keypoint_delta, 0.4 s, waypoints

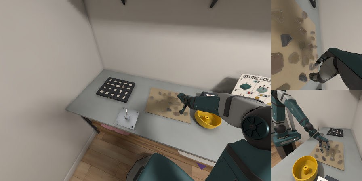R 383 603 422, 50 85 16, -30 -1 95, 16, tips 15 25 125, 16 69 125, 7 44 74. Base. Head 41 48. Camera 1430, 0 74 67, 100 0 0

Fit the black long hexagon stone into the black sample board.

R532518491498500497504500489t500500500i500500500m500500500 E500500
